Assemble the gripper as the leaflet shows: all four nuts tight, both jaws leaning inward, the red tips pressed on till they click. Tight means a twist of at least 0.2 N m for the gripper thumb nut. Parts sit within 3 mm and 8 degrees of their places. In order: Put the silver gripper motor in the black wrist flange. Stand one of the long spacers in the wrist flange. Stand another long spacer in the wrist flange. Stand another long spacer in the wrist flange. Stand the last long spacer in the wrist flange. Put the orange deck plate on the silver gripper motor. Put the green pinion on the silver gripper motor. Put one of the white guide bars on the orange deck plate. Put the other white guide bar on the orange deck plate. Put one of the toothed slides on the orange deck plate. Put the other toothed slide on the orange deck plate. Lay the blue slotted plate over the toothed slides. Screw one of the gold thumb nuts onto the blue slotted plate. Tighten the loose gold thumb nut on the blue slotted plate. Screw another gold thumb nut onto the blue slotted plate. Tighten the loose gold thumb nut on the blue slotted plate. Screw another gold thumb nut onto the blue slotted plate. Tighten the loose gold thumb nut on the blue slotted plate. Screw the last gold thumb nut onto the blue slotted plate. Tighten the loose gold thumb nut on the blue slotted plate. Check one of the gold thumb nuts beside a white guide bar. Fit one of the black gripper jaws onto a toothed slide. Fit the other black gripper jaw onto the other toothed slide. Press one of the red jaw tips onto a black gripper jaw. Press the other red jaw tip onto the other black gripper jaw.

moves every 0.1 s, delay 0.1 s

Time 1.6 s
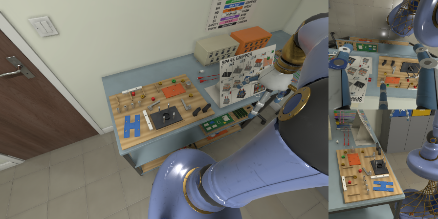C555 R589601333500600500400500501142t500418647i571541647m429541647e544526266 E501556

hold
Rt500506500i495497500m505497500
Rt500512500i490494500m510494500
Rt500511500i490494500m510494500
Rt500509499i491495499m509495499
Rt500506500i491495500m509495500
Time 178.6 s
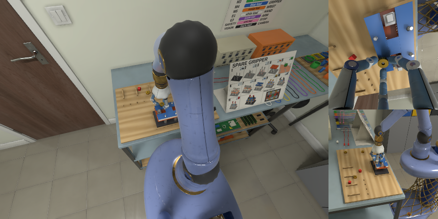C557 R498652359500600499461499408029t500477646i520511646m480512647e512533302 E485557

hold
hold
R500500500t500502500i498499500m503498500
Rt500505500i496498500m505497500
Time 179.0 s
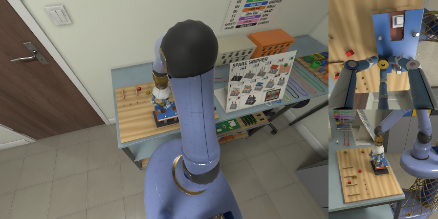C557 R498653359500600499466499406028t500478646i519511646m481511647e512533302 E485557

Ri496498500m505497500
Rt500505500i496498500m505497500
Rt500501500i499500500m502499499
Rt500506497i493496496m508495495
Rt500511494i486492492m515491491
Rt500514493i483490490m519489489
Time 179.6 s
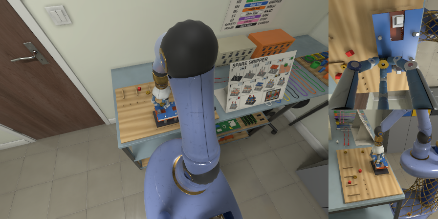C557 R498653359500600499466499406020t500482647i516509646m484509647e512533302 E485557

R500500500500502500500m518490490
R500499500500514500500
R500499500500528500500
R500500499500541500500e490501495
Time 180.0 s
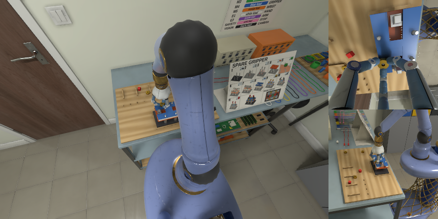C557 R498653359500600499452499412019t500482646i516508646m485509646e511533302 E485557

R501500499500550500500
R500499499500554500500
R500499499500556500500
R500500499500554500500
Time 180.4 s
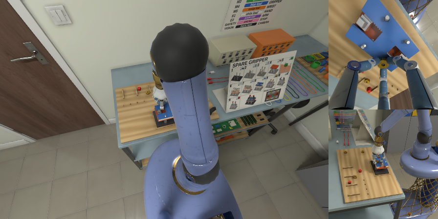C557 R498653359500600500405500469019t500482646i516508646m485509646e506534300 E485557

R500500499499555500500i483493491m516489490e486503496
R500499499499555500500
R500499499500555500500
R500500499500555500500e484505495
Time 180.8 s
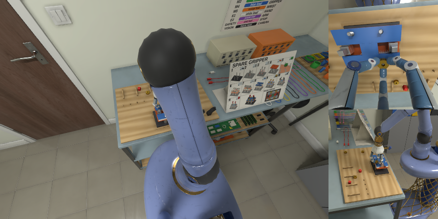C557 R498653359500600500413500550019t500482646i515508646m485508646e501535299 E485557

R500500499500555500500
R500499500500555500500
R500499500500554500500
R500500499500555500500e479509495
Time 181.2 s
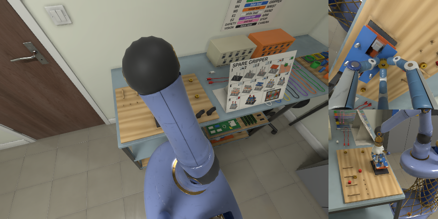C557 R498653360500600500479500598019t500483646i515509646m485509646e493538297 E485557

R500500499500555500500
R500499500500555500500
R500499500500555500500e477513495
R500500500500554500500
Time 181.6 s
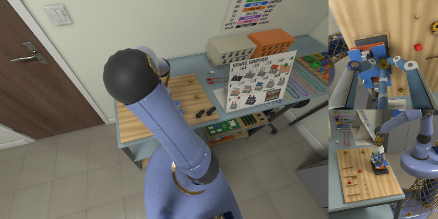C557 R498653359501600500559500581019t500483646i516509646m485509646e484543294 E485557

R500500500500554500500
R500499500500555500500e477518495
R500499500500555500500
R500500499500555500500
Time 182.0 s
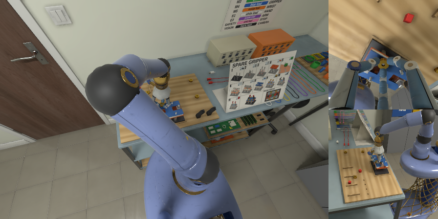C557 R498653360501600500599499511019t500483646i516509646m485509646e474550293 E485557

R500500499500554500500
R500499500500555500500e479522498
R500499500500555500500
R500500500500555500500
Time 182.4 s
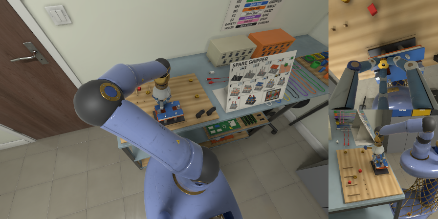C557 R498653360500600500574500433019t500483646i516509646m485509646e465559292 E485557

R500500500500553500500
R500499499500546500500e487519500
R500499499500534500500
R500500499499519500500
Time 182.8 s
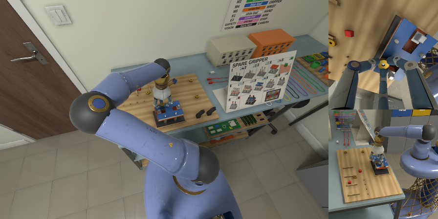C557 R498653360500600501510500401019t500483646i516509646m485509646e460567291 E485557

hold
R500499500500500500500
hold
Rt500510495i487494493m513492493
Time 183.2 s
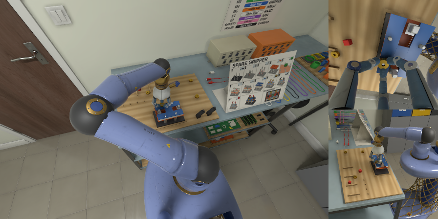C557 R498653360501600500499500400019t500482646i516509646m485508646e459568292 E485557

Rt500503499i495498498m505497498
Rt500499500i501500500m499500500
Rt500499500i501501500m499501500
Rt500499500i501501500m499501500
Rt500498500i501501500m498501500
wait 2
R500500500500498500500m499501500
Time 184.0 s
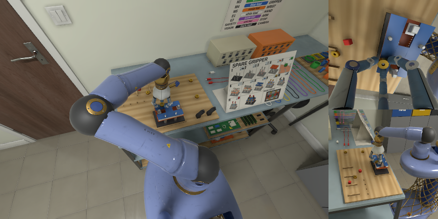C557 R498653360500600500500500400026t500479647i518510646m482510647e460568292 E485557

R500498500500487500500t500499500i501501500m499501500
R501495500500473500500
R501496500500459500500e510485498
R500499500500451500500m499500500
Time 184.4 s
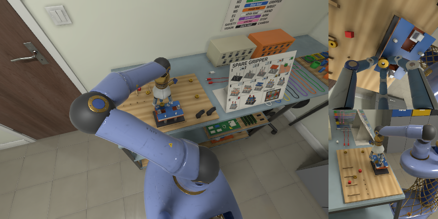C557 R498651360500600500538500407028t500478647i519511646m481511647e463563291 E485557

R500500500500448500500
R500499500500447500500
R500499500500446500500e517480501
R500500500500446500500
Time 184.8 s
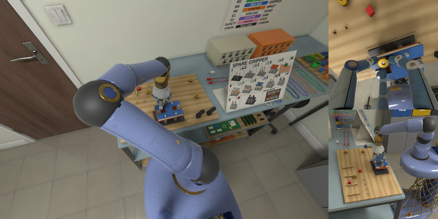C557 R498651360500600500593499463029t500478647i519511646m480511647e470554292 E485557

R500500500501447500500
R501499500501446500500e521482502
R501499500500446500500
R500500500500447500500
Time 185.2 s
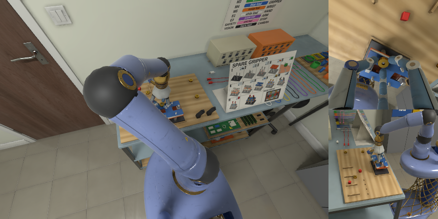C557 R498652360501600500590499543029t500478647i519511646m480511647e479546293 E485557

R500499500500447500500
R500499499500447500500e520488504
R500500500500447500500
R500500500500446500500
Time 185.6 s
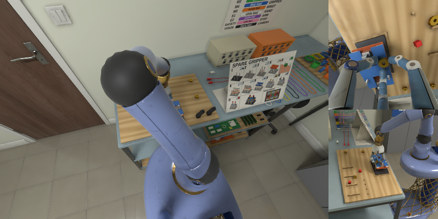C557 R498652359501600500531500595029t500478647i519511646m480511647e489540295 E485557

R500499500500446500500
R500499500500446500500e517493504
R500500500500447500500
R500500500499446500500
